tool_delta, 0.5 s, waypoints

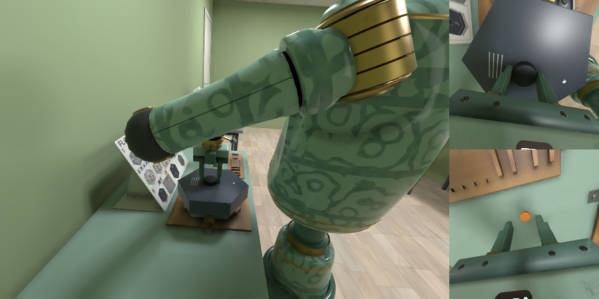R -17 470 954, 0 100 0, -4 0 -100, 44. L -26 361 603, 0 100 -1, 100 0 -4, 44. Base. Camera 512, 2 38 92, 100 -6 0

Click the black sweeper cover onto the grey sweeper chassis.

R500500500 L564497511500501500490 B500500500
